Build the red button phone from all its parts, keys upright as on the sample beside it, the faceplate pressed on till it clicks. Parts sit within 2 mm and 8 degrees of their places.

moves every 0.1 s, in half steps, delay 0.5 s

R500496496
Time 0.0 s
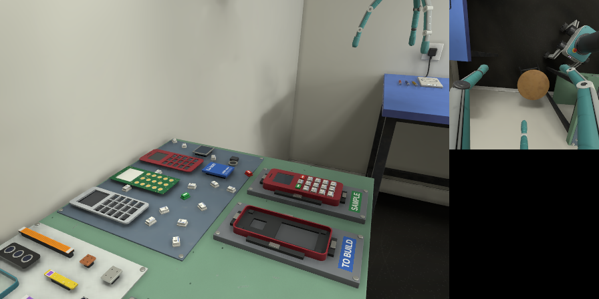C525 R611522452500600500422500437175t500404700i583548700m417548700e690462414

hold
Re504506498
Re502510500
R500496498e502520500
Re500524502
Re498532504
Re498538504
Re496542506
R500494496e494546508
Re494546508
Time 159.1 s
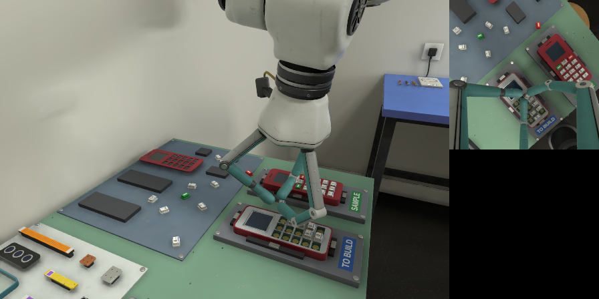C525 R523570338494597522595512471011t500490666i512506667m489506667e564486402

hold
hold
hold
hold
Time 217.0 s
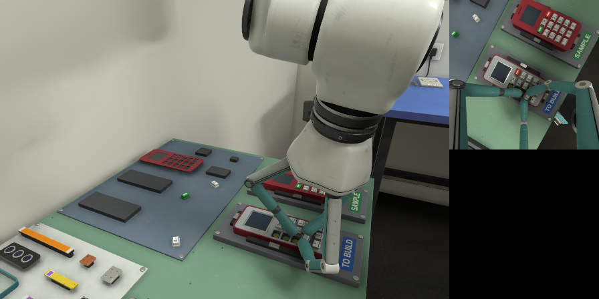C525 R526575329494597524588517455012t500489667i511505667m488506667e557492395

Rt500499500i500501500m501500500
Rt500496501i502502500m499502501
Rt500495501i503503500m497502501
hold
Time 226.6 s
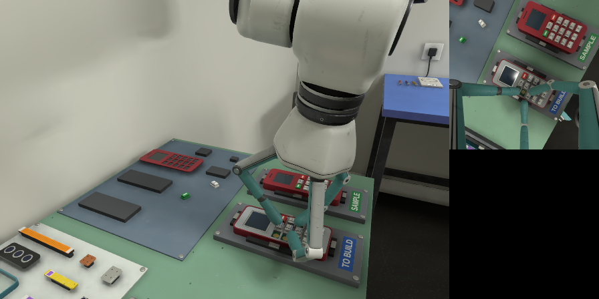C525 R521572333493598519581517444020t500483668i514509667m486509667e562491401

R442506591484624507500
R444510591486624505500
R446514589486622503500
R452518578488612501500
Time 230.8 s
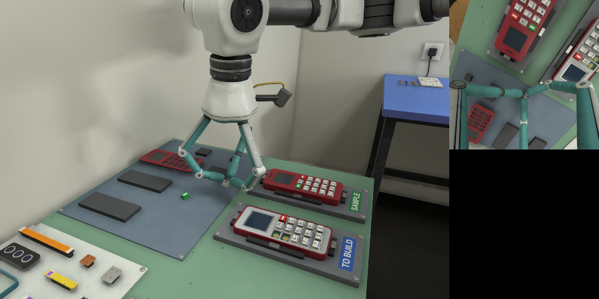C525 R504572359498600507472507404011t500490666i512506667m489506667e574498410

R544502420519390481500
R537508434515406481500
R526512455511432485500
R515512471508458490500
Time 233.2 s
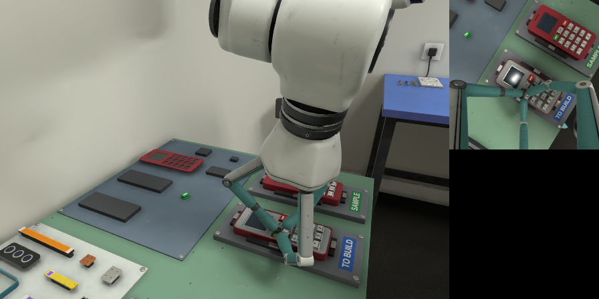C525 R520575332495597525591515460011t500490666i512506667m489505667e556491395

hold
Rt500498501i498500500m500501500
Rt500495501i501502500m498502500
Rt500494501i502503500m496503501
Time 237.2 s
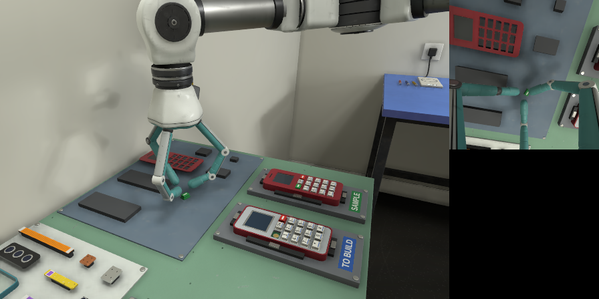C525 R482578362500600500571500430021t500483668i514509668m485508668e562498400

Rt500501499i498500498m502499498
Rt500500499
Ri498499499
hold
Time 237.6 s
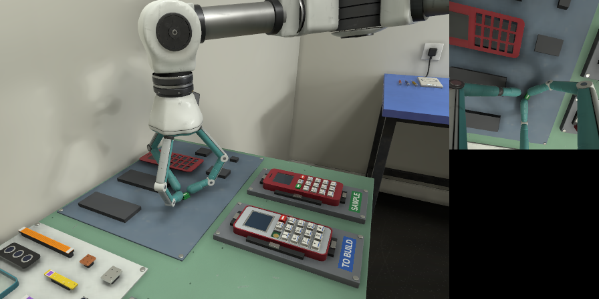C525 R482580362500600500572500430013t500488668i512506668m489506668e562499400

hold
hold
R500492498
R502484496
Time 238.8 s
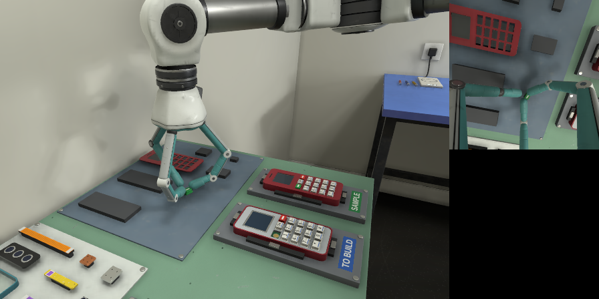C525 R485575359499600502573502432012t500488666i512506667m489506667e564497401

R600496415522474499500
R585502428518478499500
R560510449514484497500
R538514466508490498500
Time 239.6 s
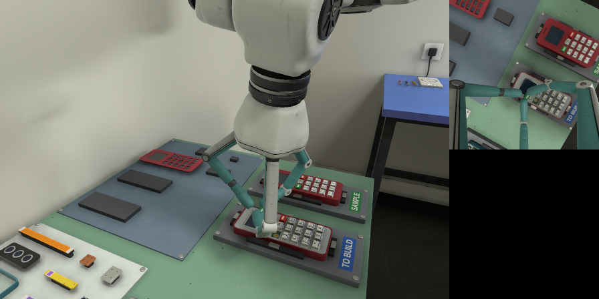C525 R514570336494597522588516456012t500488666i512506667m489506667e559489398

hold
hold
hold
hold
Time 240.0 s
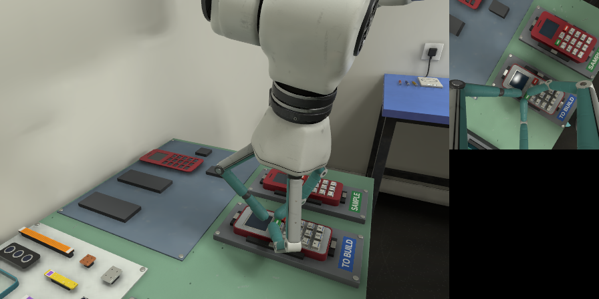C525 R517572334494597524589516458012t500488666i512506667m489506667e558489396

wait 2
R498508498500496500500
R498514498502494498500
R498516498
R498512496
R500508496
R502504494
R504502494498500502500
R504500492496500502500
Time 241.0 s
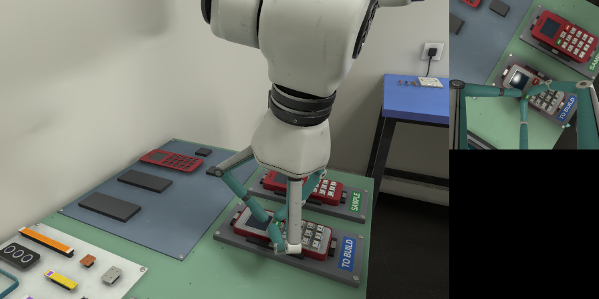C525 R517573334494597524590515459012t500488666i512506667m489506667e557490396

R502500494492500504500
R500500496492498504500
R500500498
R500500498496500502500
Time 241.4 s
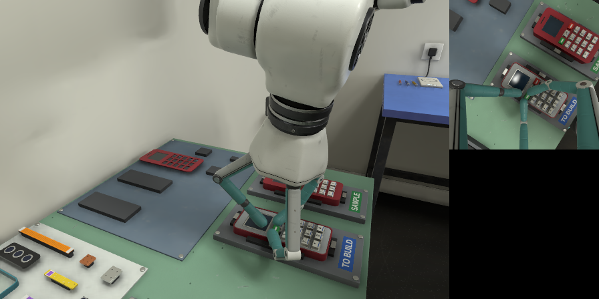C525 R517575334495597524591515460012t500488666i512506667m489506667e557491396

Rt500499501i499501500m500501500
Rt500496501i501502500m498502500
Rt500495501i502503500m497503500
Ri503502500m497502500
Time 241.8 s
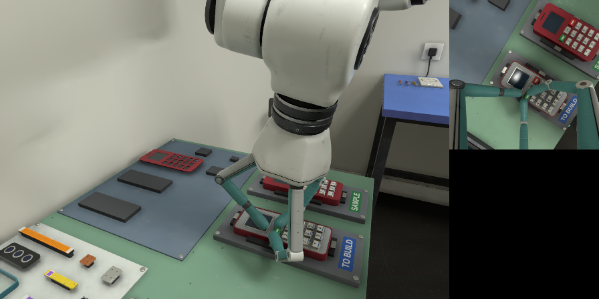C525 R517575333493598521590515460012t500488666i512506667m489506667e559492398

hold
hold
hold
hold
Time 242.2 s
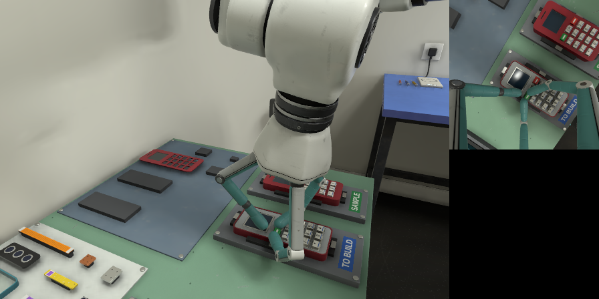C525 R517575333492598519590515460017t500485667i513508667m487508667e560492398

hold
R500490498
R500480498t500497500i502501500m497501500e502484504
R498464500498506500500t500491500i507504500m492504500e504476506
R492450506496514502500t500487502i512507502m488507502
R477426527492536504500t500484516i513508516m487508516
R458408552490556506500t500484531i515509531m486509531
R440404579486572509500t500488524i512507525m488507525
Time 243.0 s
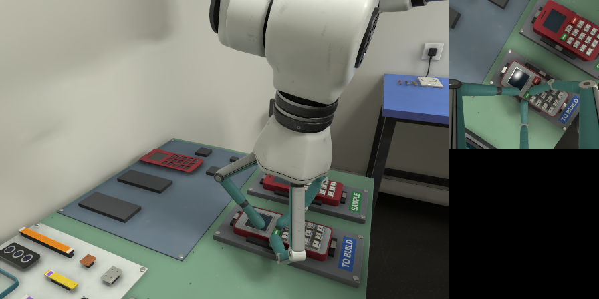C525 R517575333492598519590515460021t500483668i515509667m485509667e560491398

R425414600486580509500t500491511i513507513m487507513
R415434612484584507500t500490503
R410450618486584507500
R406466623486584505500
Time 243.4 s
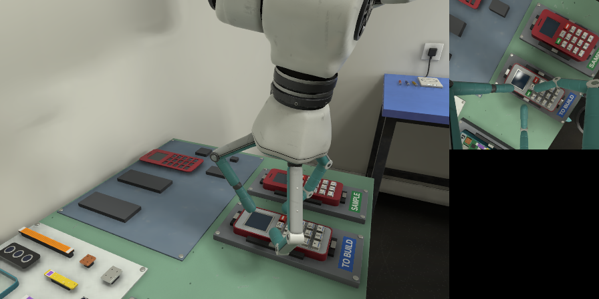C525 R514565336493598517583516447064t500462687i533519686m467519686e562486401

R404480625488584505500
R404496627488584505500
R406512625488584505500
R408534621490584502500
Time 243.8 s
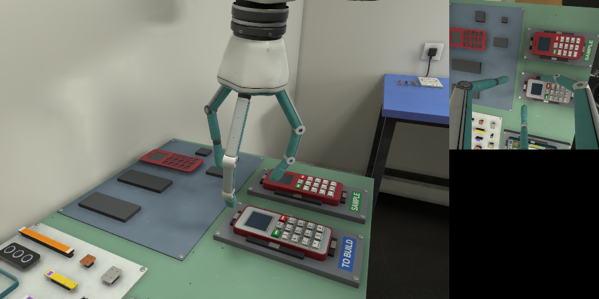C525 R504554350495599513557513419090t500450699i545526699m455526699e568483406

R415554612490584500500
R432572589492576500500
R451576564494566500500
R474566535496548500500
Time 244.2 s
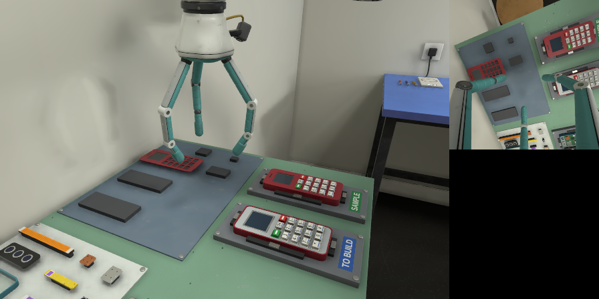C525 R488552371498600506510506401092t500448700i546526699m454526699e568484406

R487548517498530500500
R496530506
R498514500
hold
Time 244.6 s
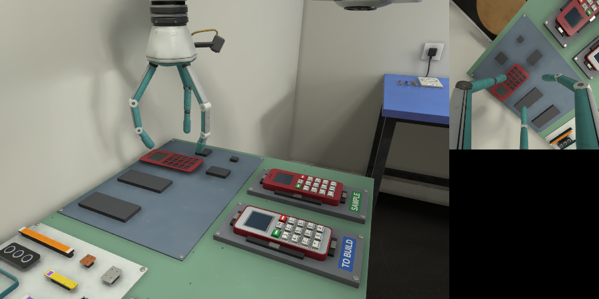C525 R477560385500600501472501404092t500448700i546526699m454526699e564490402

hold
hold
hold
hold
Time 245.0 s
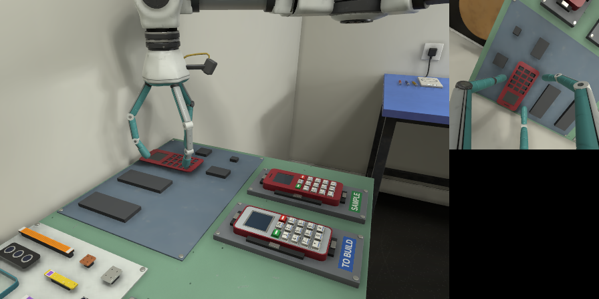C525 R475568389500600499456500410092t500448700i546526699m454526699e563494401

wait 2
R500510496
R502522496
R502528494
R502522496t500503500i497499500m503499500
R500512498t500505500i495497500m505498500
R500504500t500505500m505497500
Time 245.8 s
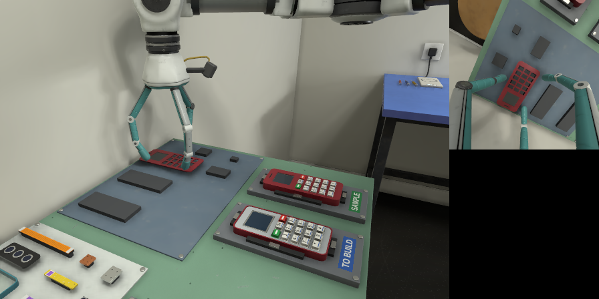C525 R474568389500600500456500410092t500448700i546526699m454526699e563494401

Rt500501500i499499500m500499500
Rt500505500i494496500m506496500
Rt500506499i492495499m508496499
Rt500507499m508496499
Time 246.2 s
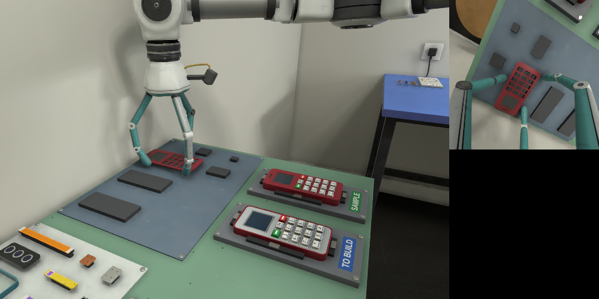C525 R475572388500600500456500410089t500450700i544526699m456526699e563496401

Rt500508499m505495500
Rt500506500i497496500m502495500
Rt500505500i499496500m500496500
Rt500504500i500497500m499496500
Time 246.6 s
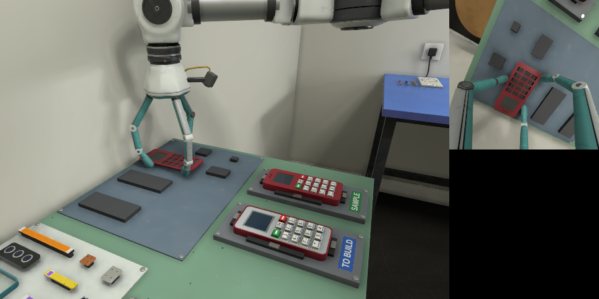C525 R475573389500600500456500410080t500453700i540523699m460523699e563496401

Rt500503500i501498500m499498500
hold
Rm500499500
Rt500507499i496495500m504496500
Rt500508499i495494500m505495500
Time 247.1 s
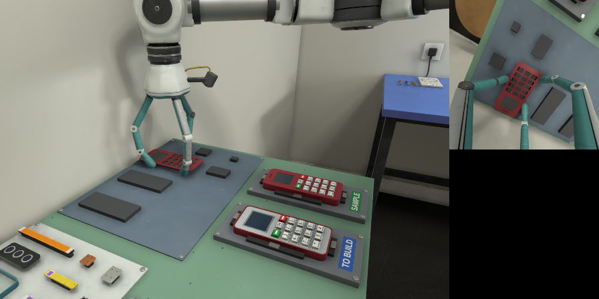C525 R475573389500600500456500410078t500453700i538523699m461523699e563496401

R502492498m505494499
R502484496t500506499i498495499m503495499
R509472488t500505500i500497500m501496500
R521464473t500504500i501498500m499497500
R547458442m499498500
R574458412t500507499i498496499m502496499
R593462387t500508499i496495499m504495499
R602470377i494496499m506496499
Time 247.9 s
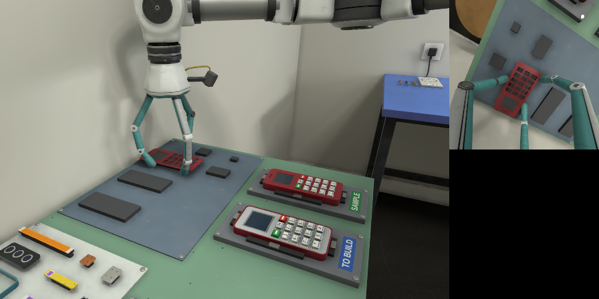C525 R475571389500600500456500410076t500453699i537522699m463522699e563495401

R606478373t500507500i496497500m505497500
R608484371t500505500i498497500m502497500
R610490371t500504500i500497500m500497500
R610496371t500503500i500498500m499497500
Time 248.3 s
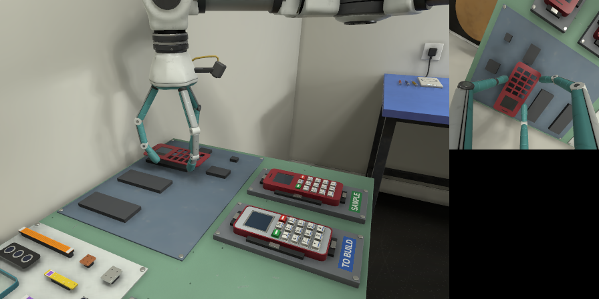C525 R482566380500600500456500410077t500453699i538522699m462522699e569493406

R610502371i501498500m499498500
R606510375i500497500m501498500
R595516387t500507499i496495499m505496499
R578524406i495495499m506495499
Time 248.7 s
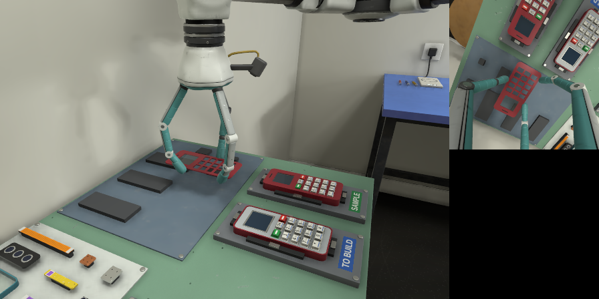C525 R498562361499600500456500410076t500454700i537523699m463523699e573493409

R553526433t500507499
R532526458t500506499i497496500m502495500
R517518477t500505500i499497500m500496500
Rt500504500i500498500m499497500
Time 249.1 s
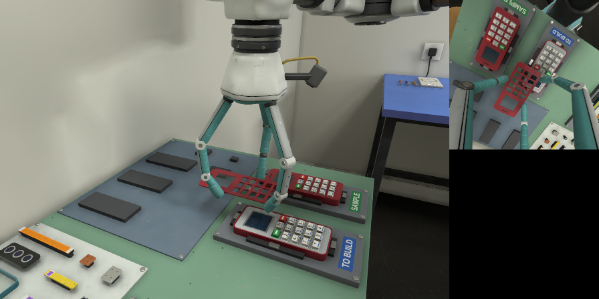C525 R514563341499600500456500410078t500453700i538523699m462523699e572496408

Ri501498500m499498500
Rt500503500m499499500
Rt500506500i499497500m502497500
Rt500507499i495495499m505495499
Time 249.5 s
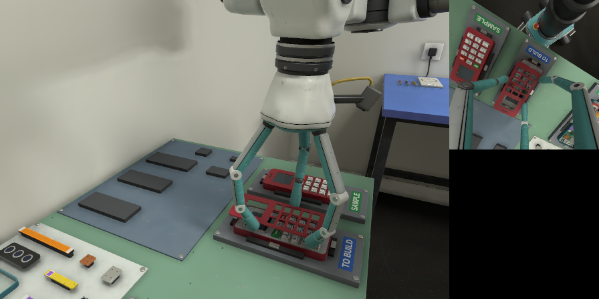C525 R523567331500600500456500410076t500453699i537522699m463523699e570499406

Rt500508499
Rt500507499
Rt500506499i499496500m501496500
Rt500504499i501497500m500497500
Rt500504500m499498501
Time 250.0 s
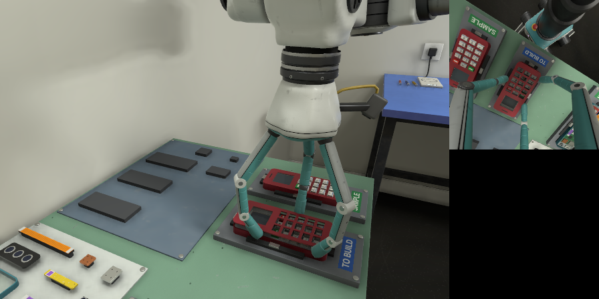C525 R524568331500600500456500410076t500454699i537522699m463522699e570499406

Ri501498500m499498500
Rt500503500i501499500m499498500
hold
Rt500507499i495495499m505495499
R498502498500498502500
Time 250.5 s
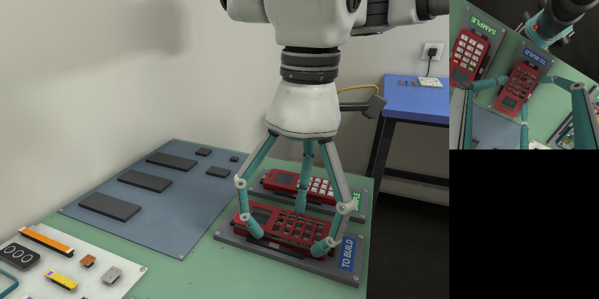C525 R524568331500600500456500410078t500453699i538522699m462523700e570499406

R496504496t500508500i495495500
R496506496t500506500i498496500m502496500
R498506496t500505500i500497500m500497500
Rt500504499i501498500m499498500
Rt500504500i502498500m499498500
R500500498t500503500i501499500
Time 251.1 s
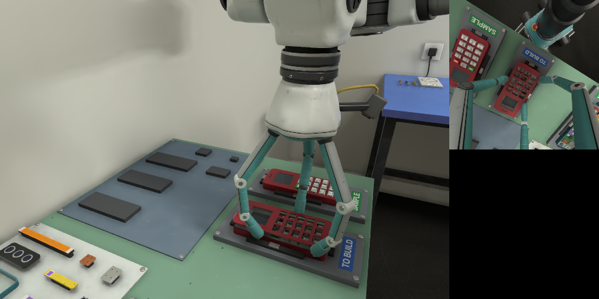C525 R523568331500600500456500410076t500453699i537522699m463522699e570499406

Rt500502500i501500500m499499500
Rt500506500i496496500m504496500
R500502498t500507499i494496499m506496499
Rt500508499
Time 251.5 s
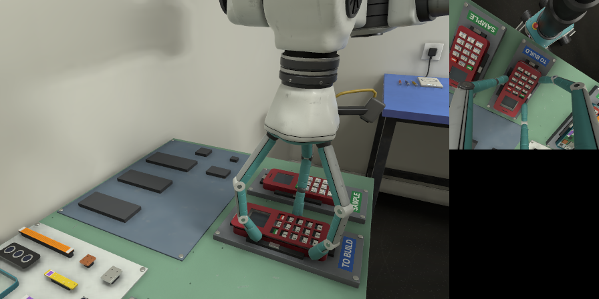C525 R523569330499600500457499410077t500453699i538523699m462523699e570500406

Rt500506500i497497500m503497500
Rt500504500i500497500m500498500
Rt500503500i500498500
Rt500501500i500499500m500499500
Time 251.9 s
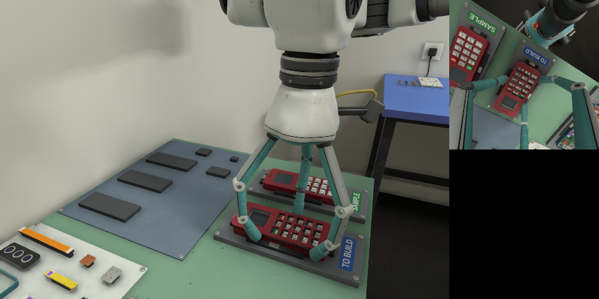C525 R523569331499600500457499410076t500453700i537522699m463522699e570500406

Rt500500499i500500501m500500501
Rt500499500i501501501
Rt500498500i502501500m499501500
Ri502501500m498501500
Rt500496500i506503500m493503500
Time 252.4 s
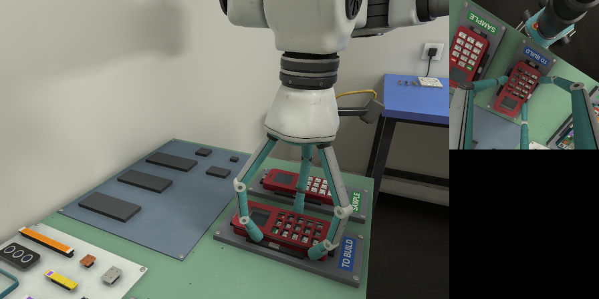C525 R523569331499600500457499410075t500454699i537523699m463522699e570500406

Ri506502500
Rt500499500i504501500
hold
hold
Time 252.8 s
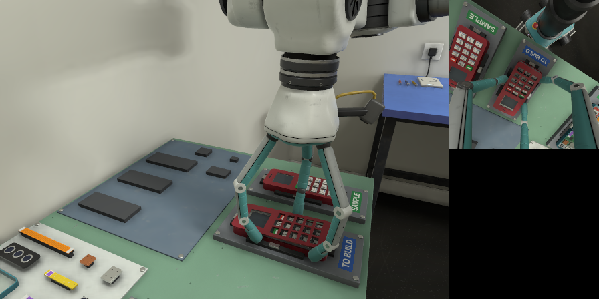C525 R523569331499600500457499410079t500452699i538524700m463523700e570500406

hold
hold
hold
R500488496m500499500
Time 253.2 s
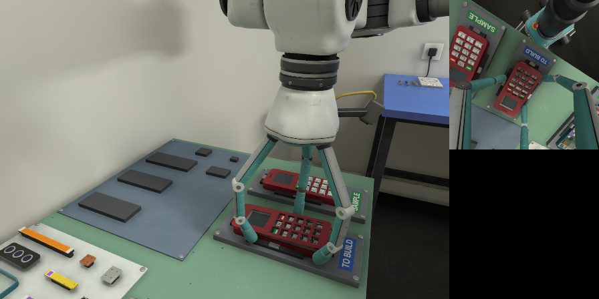C525 R523569331499600500457499410089t500449699i543526700m456526700e570500406

R500476498t500497500i503501500m497501500
R498470498500500496500t500496500i504501500m496502500
R494470500498500492500
R492482502498502490500
R492494502498502492500
R496508500
R498516498500500496500
R500520498
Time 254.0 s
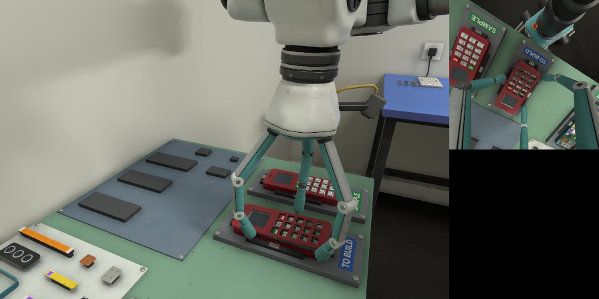C525 R523566331500600499457499410095t500446699i546527700m453527700e569498406

R500518498t500503500i497499500m502499500
R500512498t500505500i496498500m507496500
Rt500505500i496498500m504498500
R500502498t500505500i496498500m504498500
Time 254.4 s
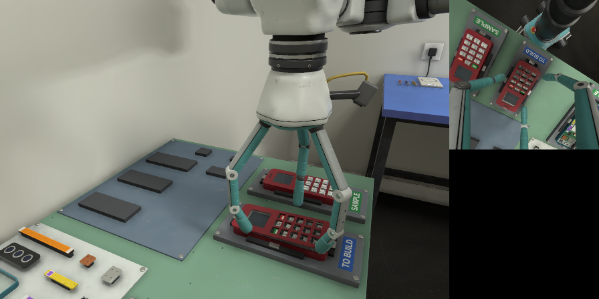C525 R522566331504600498456500410096t500445699i547527700m453527700e569499406

Rt500505500i496498500m503498500
Ri495497499m506497499
Rt500506500i493495499m508495499
Rt500506499i493495499m508495499
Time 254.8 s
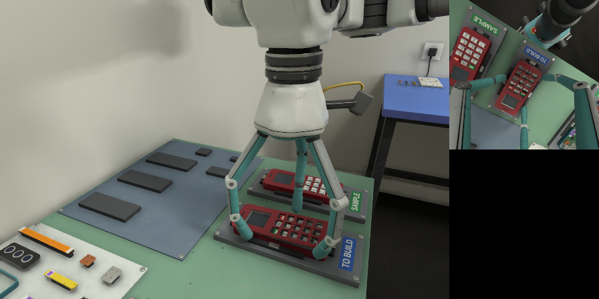C525 R522568331505600498456500410088t500449699i544525700m457525700e569500405

Rt500507499i493495499m507495499
Rt500506500i495496500
Rt500504500i498498500m503496500
Rt500503500i500498500m501497500
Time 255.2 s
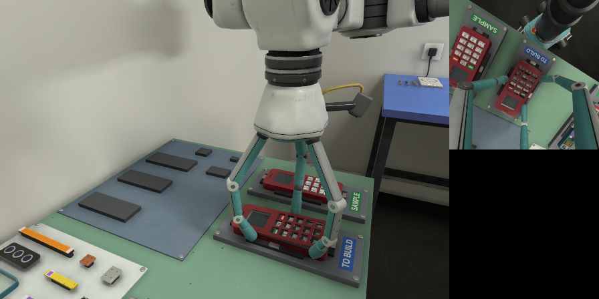C525 R522569331505600498456500410080t500453699i540524699m461524699e569500405

Rt500501500i503500500m498499500
Rm498499500
hold
hold
